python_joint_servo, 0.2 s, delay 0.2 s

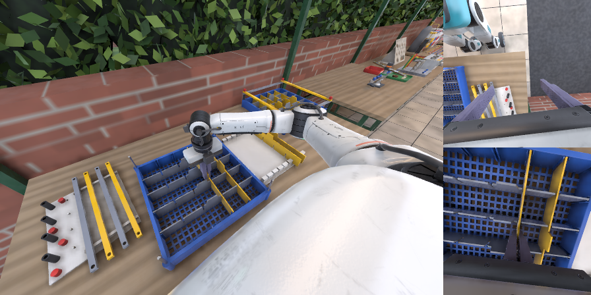R joints 65 47 -76 102 -108 89 58, 453 -224 49, 1 0 -100, -8 -100 0, 3. L joints 122 78 -96 116 108 -109 41, 350 370 298, 0 0 -100, 0 100 0, 128. Torso joints 385. Base. Head -38 44. Camera 134 -51 558, 56 -45 -70, -62 -78 0
right.servo_j([1.140, 0.815, -1.331, 1.785, -1.880, 1.553, 1.019])
right.gripper.move(0.003)
left.servo_j([2.128, 1.353, -1.683, 2.018, 1.876, -1.904, 0.712])
left.gripper.move(0.128)
torso.move(0.385)
base.move(0.000, 0.000, 0.000)
head.move(-0.671, 0.772)

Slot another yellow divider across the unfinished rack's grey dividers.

right.servo_j([1.137, 0.815, -1.331, 1.778, -1.874, 1.549, 1.012])
right.gripper.move(0.022)
left.servo_j([2.128, 1.354, -1.683, 2.018, 1.877, -1.904, 0.712])
